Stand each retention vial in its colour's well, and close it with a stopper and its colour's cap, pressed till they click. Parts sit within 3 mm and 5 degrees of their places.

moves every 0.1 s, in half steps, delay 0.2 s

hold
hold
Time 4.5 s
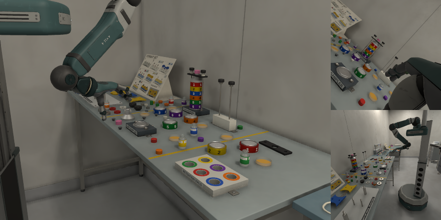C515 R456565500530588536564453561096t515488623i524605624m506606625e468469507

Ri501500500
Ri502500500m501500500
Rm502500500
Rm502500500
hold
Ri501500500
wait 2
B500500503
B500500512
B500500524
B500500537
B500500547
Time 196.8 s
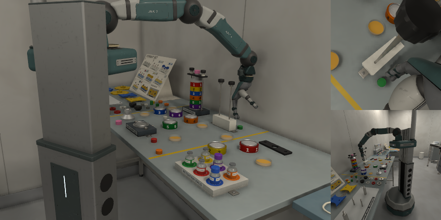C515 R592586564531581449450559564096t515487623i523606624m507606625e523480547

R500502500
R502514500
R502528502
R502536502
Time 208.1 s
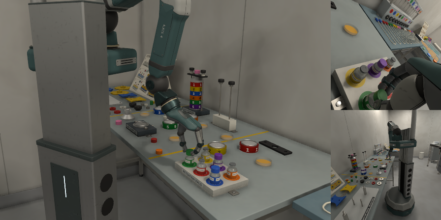C515 R520590465503600498580496440018t515530624i524564625m507564625e505451471

Rt500497500i500504500m500504500
hold
Rt500498500
Rt500498500
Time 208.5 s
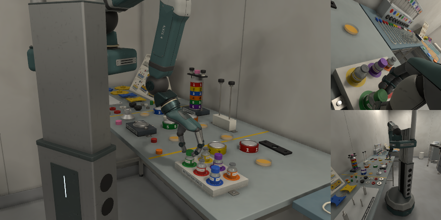C515 R520591465503600498580496440026t515527624i524568625m507568625e505452471

Rt500498500
hold
Rm500501500
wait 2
R502480500
R504464496
R517470485500500500500
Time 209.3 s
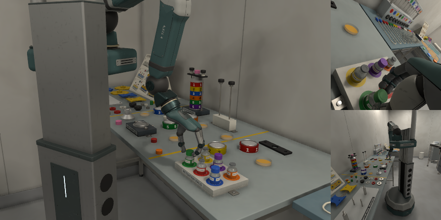C515 R520589465503600498580496440029t515525624i524568625m507569625e505451471

R528490476
R526512480
R513526489
R502530498
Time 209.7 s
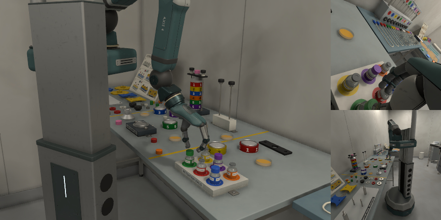C515 R524587461503600498580497440029t515525624i524568625m507569625e503447472

R498534500
R500534500
Rt500497502
hold
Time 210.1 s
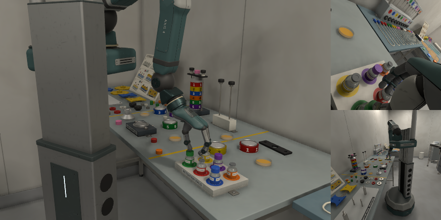C515 R524588461502600499580498439026t515528622i524569625m507569625e504448472

R502532496t501496503
R502528496t501495503
R504506502t502495503
R505484516496494498500t502491503i500503500m500503500
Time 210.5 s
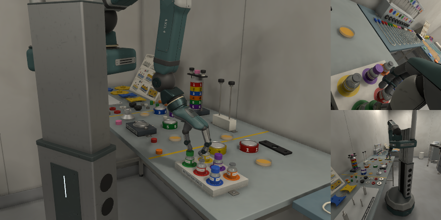C515 R524588461501600499580498439027t514527623i524569625m507569625e504448472

R507474553496484498500t502490502
R510474589498476498500t501496500
R514484612498470498500t500501499
R518494616500466498500t499503498
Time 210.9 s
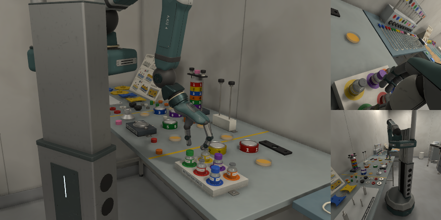C515 R525584468502600498584498446038t516519626i524571625m507572625e504445476

R516500618500464500500
R512500619502464500500
R506500621502464500500
R504500621502462500500
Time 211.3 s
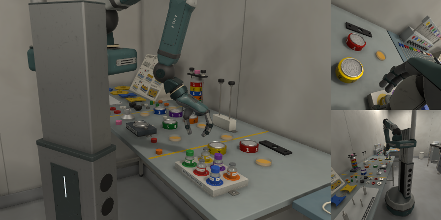C515 R528583491503600498594497467036t515521624i524571625m507572625e511444491

R500502620500462500500
R494502620502462500500
R489500622502462500500
R487500621502460500500
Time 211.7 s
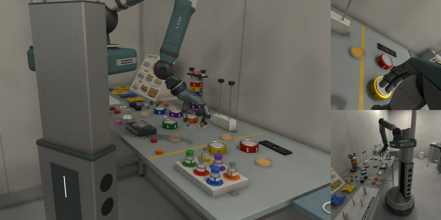C515 R528583517503600499600497496036t515521624i524571625m507572625e517445514

R484500619500460500500
R482500619502460500500
R478500619502462502500
R473500620502462502500
